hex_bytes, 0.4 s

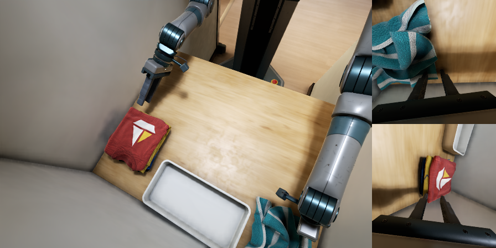R -250 677 341, -54 63 -56, -30 -76 -57, 41. L 318 793 -100, 25 93 -26, 45 13 89, 41. Camera 812, -12 94 33, 99 12 0

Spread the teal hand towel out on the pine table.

801801801800800800ADB80180080080A7EC801B9A
